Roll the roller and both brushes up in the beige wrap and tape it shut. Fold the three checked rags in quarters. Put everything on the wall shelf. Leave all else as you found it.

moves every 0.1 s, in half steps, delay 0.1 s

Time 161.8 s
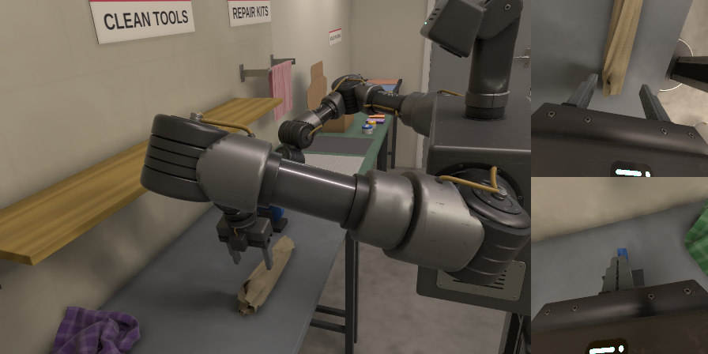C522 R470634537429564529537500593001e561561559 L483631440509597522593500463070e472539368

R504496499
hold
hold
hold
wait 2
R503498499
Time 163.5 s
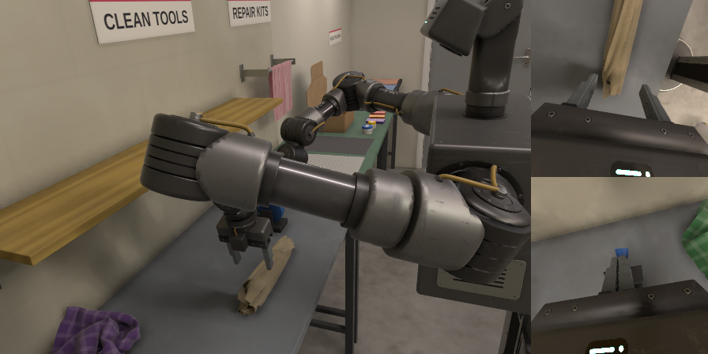C522 R473631536428564528537500593002e562559559 L483631440509597522593500463070e471539368

R505492497
R505492497
R508492496
R508494496
hold
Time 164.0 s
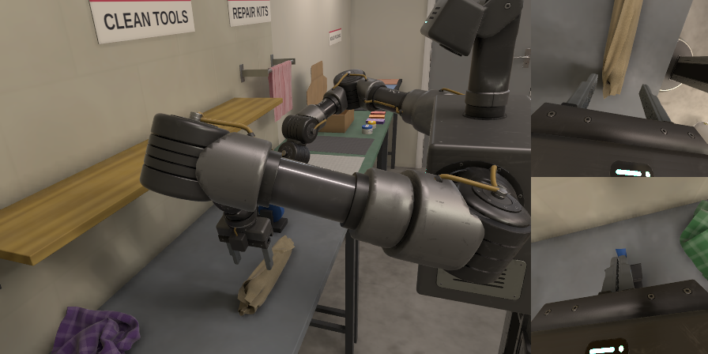C522 R474629535428564528537500593002e563558560 L483631440509597522593500463070e472539368

hold
hold
hold
hold
hold
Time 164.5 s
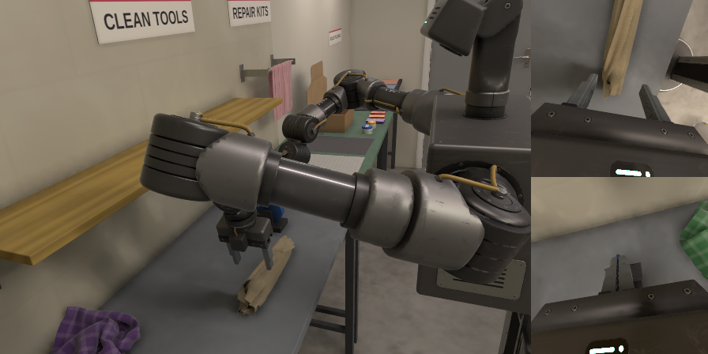C522 R474629535428564528537500593002e563558560 L483631440509597522593500463070e472539368

R500498500502500501500
hold
R500500500
hold
hold
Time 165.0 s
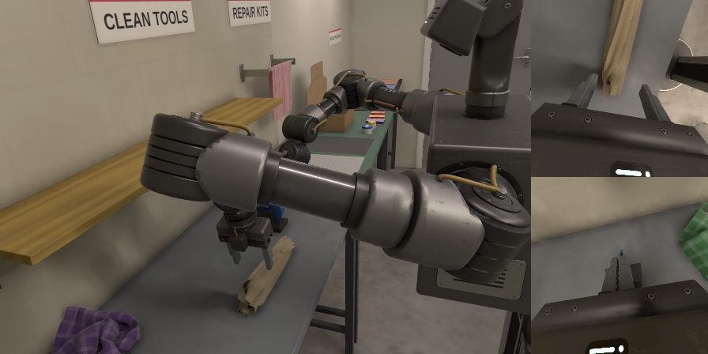C522 R474629535428563529537499593002e563558560 L483631440509597522593500463070e471539368

hold
hold
hold
hold
hold
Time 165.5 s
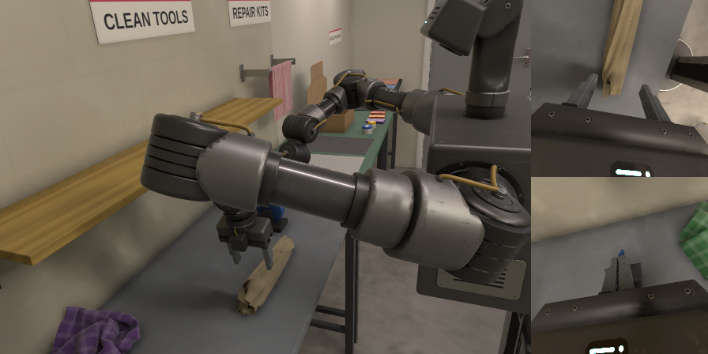C522 R474629535428563529537499593002e563558560 L483631440509597522593500463070e471539368

hold
hold
hold
hold
hold
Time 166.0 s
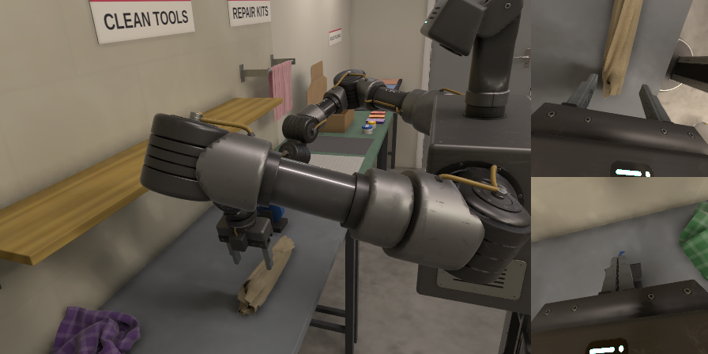C522 R474629535428563529537499593002e563558560 L483631440509597522593500463070e471539368

hold
hold
hold
hold
hold
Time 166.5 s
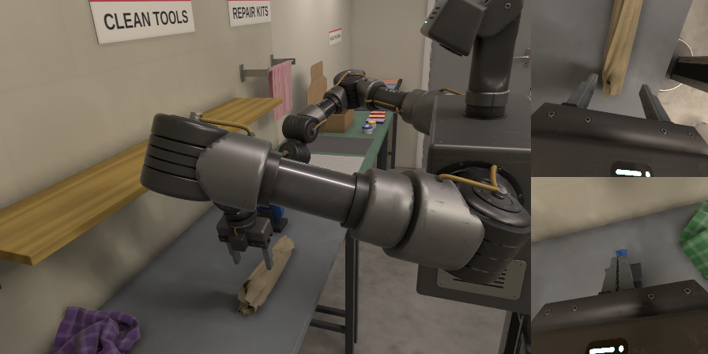C522 R474629535428563529537499593002e563558560 L483631440509597522593500463070e472539368

hold
hold
hold
hold
hold
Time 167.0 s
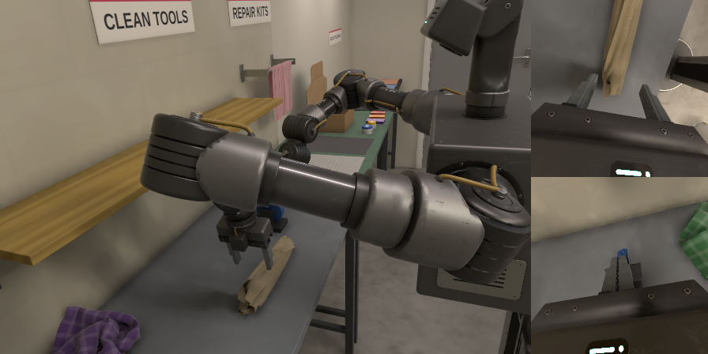C522 R474629535428563529537499593002e563558560 L483631440509597522593500463070e471539368

hold
hold
hold
hold
hold
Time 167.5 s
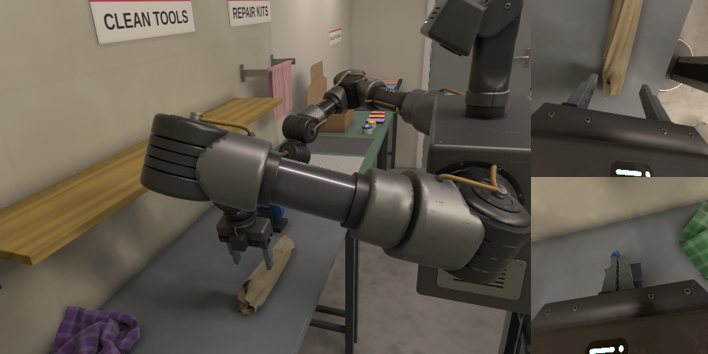C522 R474629535428563529537499593002e563558560 L483631440509597522593500463070e471539368

hold
hold
hold
hold
hold
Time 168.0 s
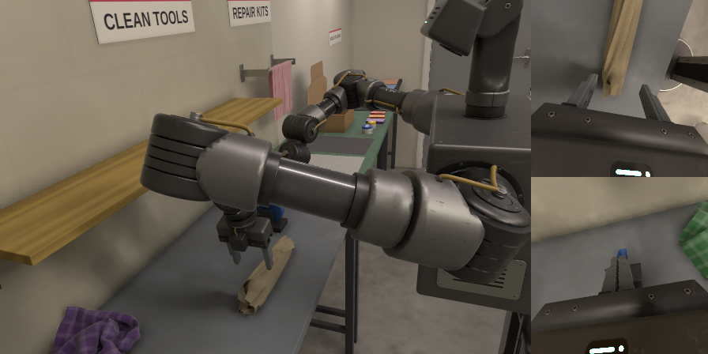C522 R474629535428563529537499593002e563558560 L483631440509597522593500463070e471539368

hold
hold
hold
hold
hold
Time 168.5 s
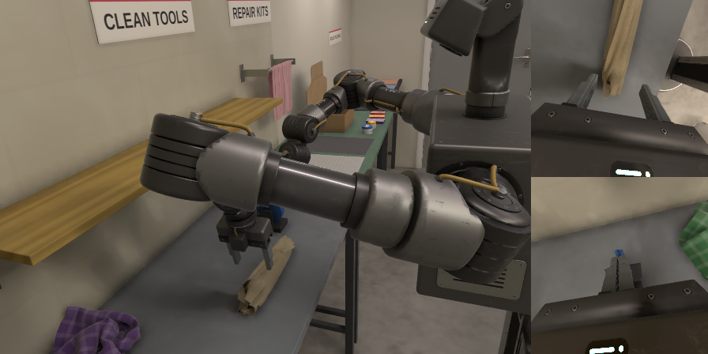C522 R474629535428563529537499593002e563558560 L483631440509597522593500463070e471539368

hold
hold
hold
hold
hold
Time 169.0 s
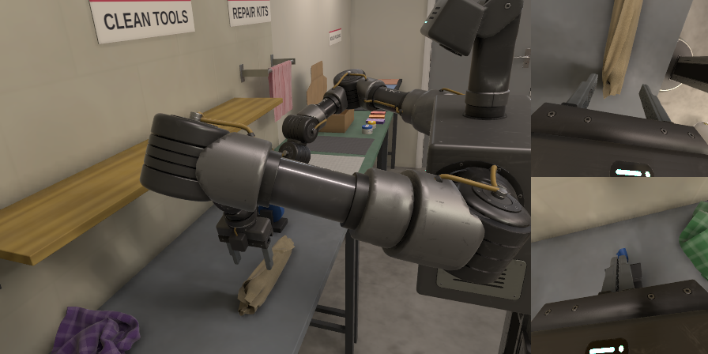C522 R474629535428563529537499593002e563558560 L483631440509597522593500463070e471539368

hold
hold
hold
hold
hold
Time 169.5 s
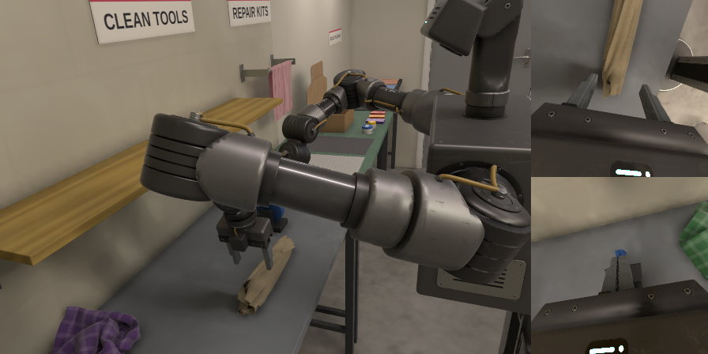C522 R474629535428563529537499593002e563558560 L483631440509597522593500463070e472539368

hold
hold
hold
hold
hold
